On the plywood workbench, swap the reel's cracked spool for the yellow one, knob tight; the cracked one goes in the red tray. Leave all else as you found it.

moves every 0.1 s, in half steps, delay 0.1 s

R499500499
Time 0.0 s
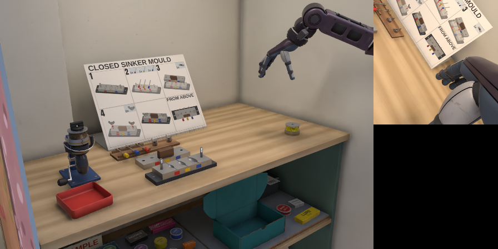C517 R569546521500600500417500555081t513490603i518589604m503590605r489590602l476588586e652523496

hold
Ri501500500r500491501l500498501
R500498497m501500500r500464495l502480506
Ri502500500m502500500r502446473l505455497
Rr502455456l506448474
Rl504465460
Rr501496480
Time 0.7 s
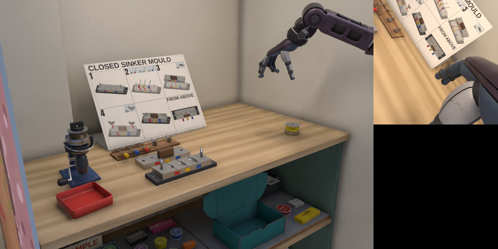C517 R570546521500600500417500555081t513490603i520589604m505590605r491534570l481536575e652523496

Rl500499487
Rr500500498l501500498
Rr500501496l500501497 B500500505
Rr500501497l500501497 B500500519
B500500537
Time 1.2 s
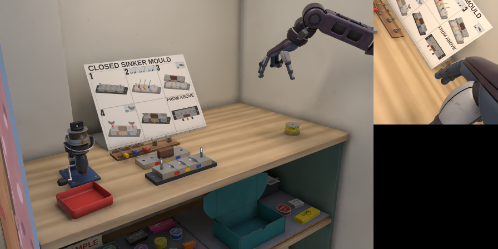C517 R569546521500600500416500554081t513489603i520589604m505590605r492534557l482532551e650522496

Rr500500499 B500500553
B500500562
B500500564
B500500560
B500500550
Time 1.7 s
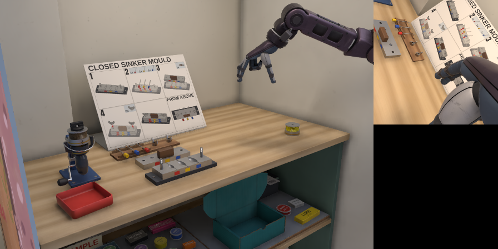C517 R547546504500600500407500536081t513489603i520589604m505590605r492534556l482533550e631523497

B500500535
B500500516
hold
hold
hold
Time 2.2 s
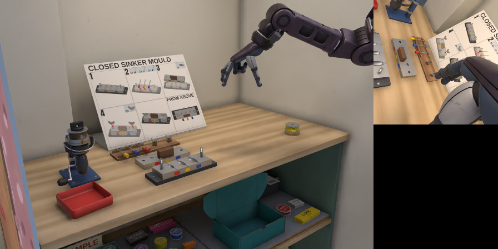C517 R539546496500600500404500528081t513489603i520589604m505590605r492534556l482533550e625522496

hold
hold
B502500500
B510502501
B522505503
B534508504
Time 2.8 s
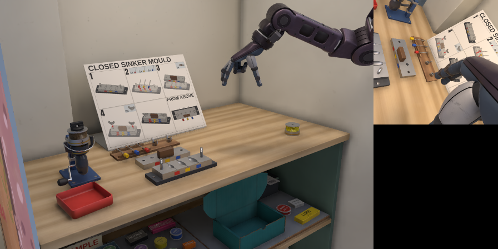C517 R537545496499600500404500528081t513489603i520589604m505590605r492534556l482533550e620523497

B545510505
B553512506
B559513507
B562514507
B564514507
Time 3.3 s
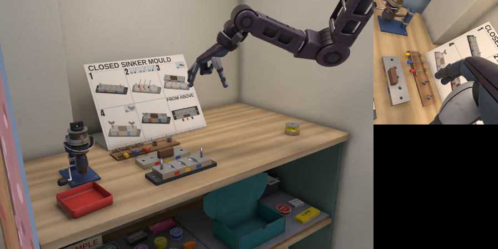C517 R511546496500600500404500526081t513489603i520589604m505590605r492534556l482533550e597523498

B563514506
B557512506
B551511506
B542509505
B531507503
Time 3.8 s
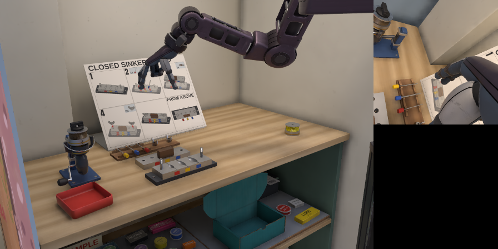C517 R474546495500600500403500524081t513489603i520589604m505590605r492534556l482533550e558522499

B519504502
hold
hold
R502494496t500501500i500499500m500499500 B500500500
R489482488500498500500t500512501i500485501m500488500e481488512
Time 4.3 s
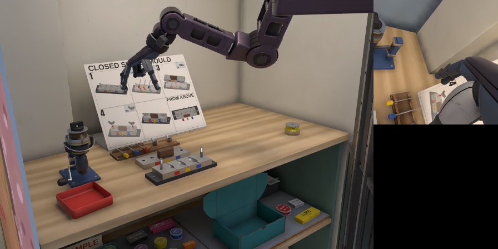C517 R467546495500600500403500523081t513489603i520589604m505590605r492534556l482533550e553522499

R467468475500496500500e464472526
R446460457500494500500t500514501i500487500m500488500e439456533
R427460439500492500500t500512500i500489500m500488500e415448525
R416468427500488500500t500513500i500488500m500488500e400450508
R408478421500488500500t500507500i500495500m500488500e398452494
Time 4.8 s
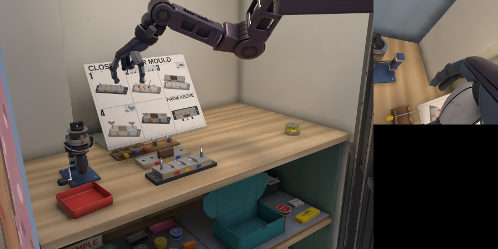C517 R456538486500600500402500519052t513507605i520570605m505573605r492534556l482533550e536513504

R407488419500488500500t500505500i500495500m500495500e399452483
R407496419500488500500t500503500m500496500e404450473
R414512427500488503500t500503500m500498500e416462462
R424526436500490503500t500501500
R452534455499492501500t500509498i500495499m500494498r500500499l500500499
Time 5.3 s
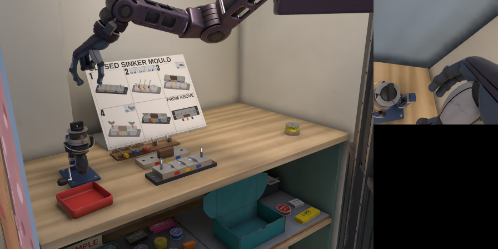C517 R433538468500600500400500509036t513514605i520563605m505563605r492534556l482533550e514503496

R477534475t500504500i500498500m500498500r500500499l501500500
R495524491t500501500i500501500m500501500r500500501
Rt500497501m500503501r500500501l500500501
R502500496501500501500i500502500
hold
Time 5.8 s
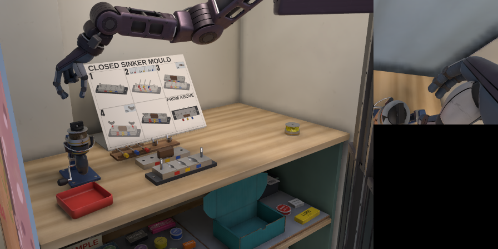C517 R428543464500600500400500507033t513517604i520562605m505562605r492534556l482533550e512505493

R502500496
hold
hold
hold
R504498496
hold
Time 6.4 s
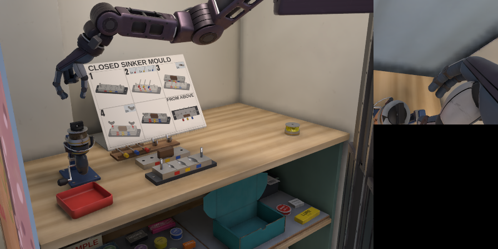C517 R429543463500600500400500507034t513516605i520563605m505563605r492534556l482533550e512505492

hold
hold
R496520490
R494542481
R489566472
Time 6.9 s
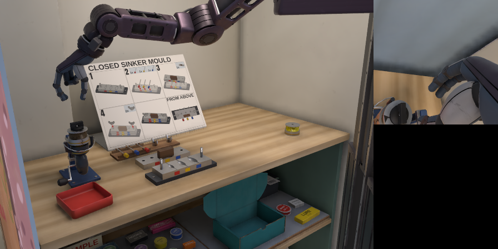C517 R428547462500600500400500507034t513516605i520563605m505563605r492534556l482533550e512506491

R488574471
R491568478
R498548491
R502526506
R506508516
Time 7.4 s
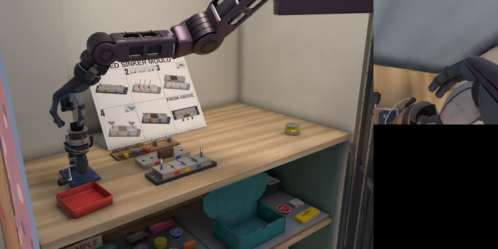C517 R426561459500600500400500507034t513516605i520563605m505563605r492534556l482533550e511511484

R503498521
R499498520
R493498519
R486498518t497500500
R476498516t496501499
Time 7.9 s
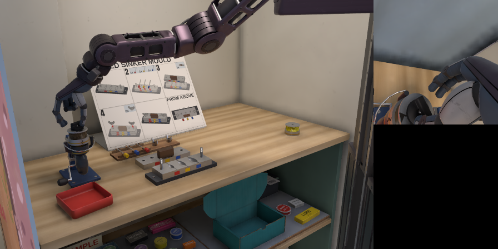C517 R425561464500600500400500507036t515514605i520563605m505563605r492534556l482533550e512510486

R468498507t496503499
R469498493
R475498474t499506499
R488498465t501506500
R502498460t504506500
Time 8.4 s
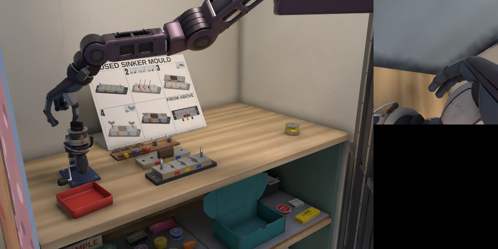C517 R419561462500600500400500506035t508515604i520563605m505563605r492534556l482533550e506507480

R518498466t505504500
R530500473t506502500
R537502491t505498501e523512525
R538500506t504496501
R527500521t502494501
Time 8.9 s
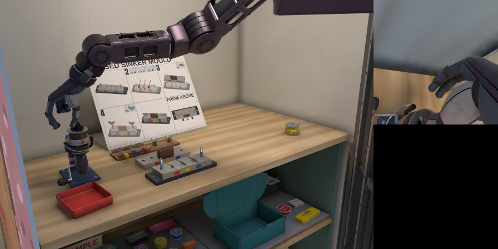C517 R425561458500600500400500506028t515522604i520563605m505563605r492534556l482533550e510510484

R515500529t500493501
R500500533t498493501
R486498529t496494501
R472498520t494496500
R466498506t494500500
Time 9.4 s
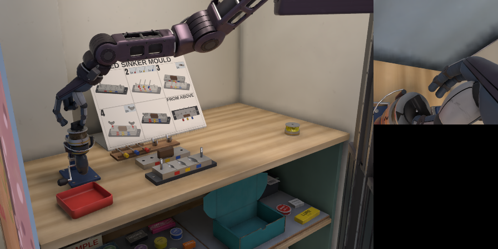C517 R424561465500600500400500507039t516511605i520563605m505563605r492534556l482533550e511509486

R467498490t494503499
R473498476t497506500
R487498464t500508500
R501498459t504508500
R518500463t508507500
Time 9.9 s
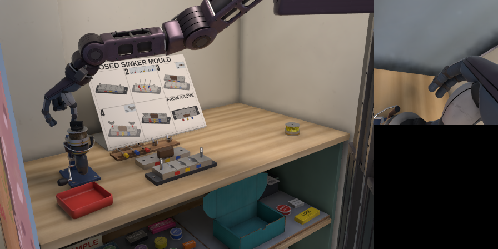C517 R419560461500600500400500506035t505515604i520563605m505563605r492534556l482533550e506507480

R529500472t509504500
R536500489t508499500
R538500506t505496501
R530500522t503495501
R517500531t500494501
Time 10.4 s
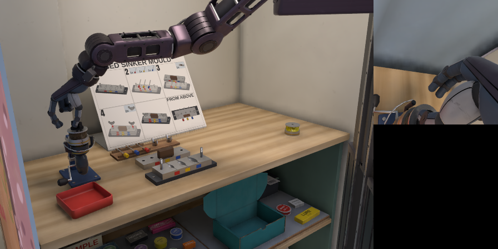C517 R426560458500600500400500507029t516521604i520563605m505563605r492534556l482533550e510510483

R500500533t498494500
R484500527t496494500
R473498518t494496500
R466498506t493499500
R468498488t494503500
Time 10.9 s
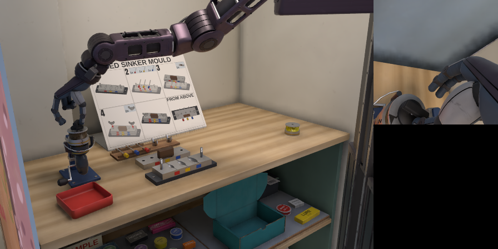C517 R423561465500600500400500507040t514510605i520563605m505563605r492534556l482533550e510508485

R472498474t496506500
R487498464t500507500
R499498460t504508500
R518500466t507507500
R530500471t507504500
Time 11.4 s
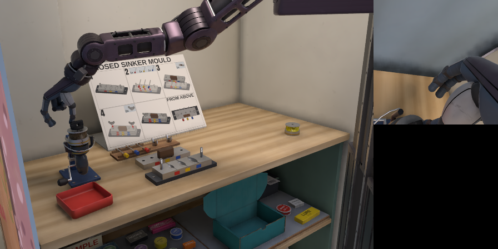C517 R420560459500600500400500506031t507519604i520563605m505563605r492534556l482533550e507508480

R538500488t507500501e525512526
R539502505t505496501
R528500523t503495501
R517500531t500493501
R500498533t498494501
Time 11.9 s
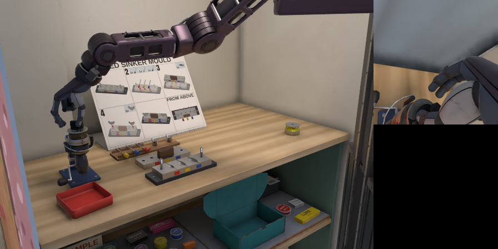C517 R427560461500600500400500507030t518520604i520563605m505563605r492534556l482533550e512510486

R486498529t496494500
R472498520t495496500
R466498506t494499499
R465498488t495503499
R473498476t497506499
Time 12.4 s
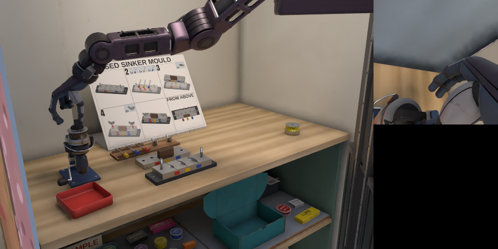C517 R421560465500600500400500507041t511509604i520563605m505563605r492534556l482533550e508507484

R487498464t500508500
R501498459t504508500
R518500463t505507500
R530500471t507504500
R539500490t506499501
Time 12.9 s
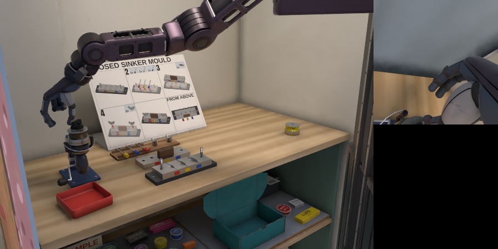C517 R421560458500600500400500506028t511522603i520563605m505563605r492534556l482533550e508508481

R538500506t505496501
R527500521t502495501
R515500529t500494501
R504500529t498494501
R497500521t496494501
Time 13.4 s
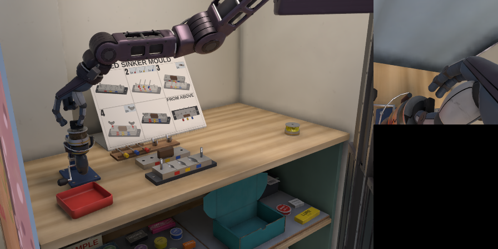C517 R427560462500600500400500507033t516517605i520563605m505563605r492534556l482533550e513510487

R495498510t497498500
Rt498500500
hold
Rt499501500
hold
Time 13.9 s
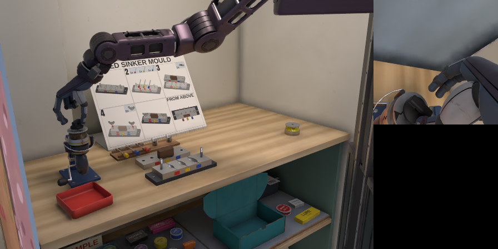C517 R426560464500600500400500507035t513515605i520563605m505563605r492534556l482533550e512509487

hold
hold
R508498491t500503500i500498500m500498500
R514496485t500506500i500495500m500495500
R517496483m500495500
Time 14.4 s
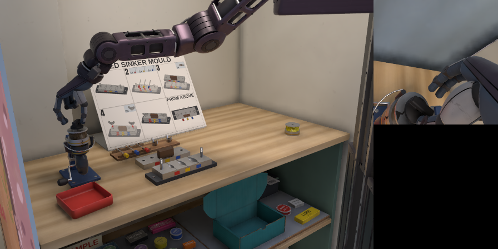C517 R427560463500600500400500507030t513518605i520561605m505561605r492534556l482533550e513510487

R515496484t500506500i500495500m500495500
Rt500505500i500495500m500495500
R505498493t500503499i500499500m500498500r500500499
Rt501509497i500496499m500495498r500500498l501500498
Rt500505500i500495500m500495500r500500499l501500500
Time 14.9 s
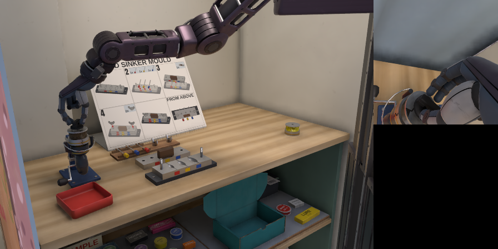C517 R429559461500600500400500507016t513526604i520555605m505555605r492534555l482533550e514511487

Rt500502500i500496500
Rt499500501i500497500m500497501r500500501l500500501
Rt499496500i500495500m500495500
Rm500495500
Ri500496500m500495500
